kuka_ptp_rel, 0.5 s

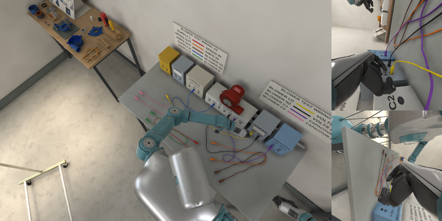R joints 20 98 -41 96 155 -61 -157, 378 -422 138, 58 27 -77, -42 91 0, 13, tips 17 27 106, 18 66 108, 7 44 74. L joints 65 17 -76 80 54 -30 -41, 584 -54 84, 64 -14 -75, 4 99 -15, 13, tips 18 -27 107, 18 -67 108, 7 -43 71. Torso joints 352. Base. Camera 24 -63 1358, 23 35 -91, 69 -72 -11

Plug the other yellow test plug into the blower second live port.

R: PTP_REL {A1 0.00, A2 -0.03, A3 0.00, A4 -0.06, A5 -0.01, A6 -0.04, A7 -0.02}
R: GRIP(13.0)
L: PTP_REL {A1 -10.86, A2 18.76, A3 9.85, A4 21.40, A5 -18.41, A6 -8.90, A7 17.86}
L: GRIP(12.8)
L: SET_middle({middle_x 0.0, middle_y -0.5, middle_z 1.0})
